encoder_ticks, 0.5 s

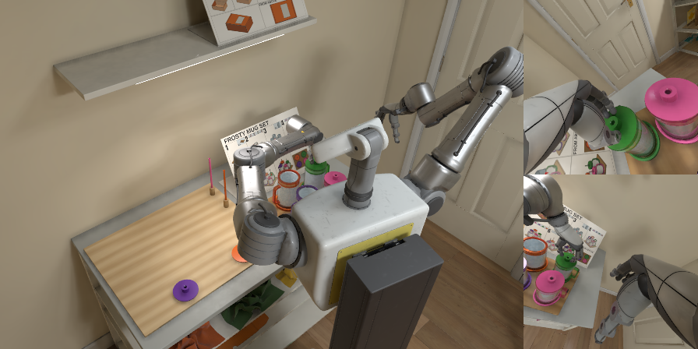R joints -3 146 -31 132 46 -3 88, 489 -466 386, 0 0 -100, 100 0 0, 104, tips 9 -10 133, 25 112 135, 7 113 135, -11 113 131. L joints 83 0 -76 58 81 -45 -3, 660 -288 192, 3 -1 -100, -26 96 -2, 33, tips 14 -26 134, 26 -75 135, 7 -76 135, -11 -43 70. Torso joints 811. Base. Camera -547 536 1320, 69 -33 -64, -42 -91 1
2016,3704,1694,3546,2574,2016,3051,104,9,-10,133,25,112,135,7,113,135,-11,113,131,2991,2052,1182,2705,2966,1538,2018,33,14,-26,134,26,-75,135,7,-76,135,-11,-43,70,811,0,0,2048

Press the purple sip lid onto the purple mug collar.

2016,3703,1694,3547,2573,2014,3050,104,9,-10,133,25,112,135,7,113,135,-11,113,131,2983,2221,1174,2976,2913,1514,2139,45,13,-20,134,26,-81,135,7,-82,135,-11,-43,71,812,0,0,2048
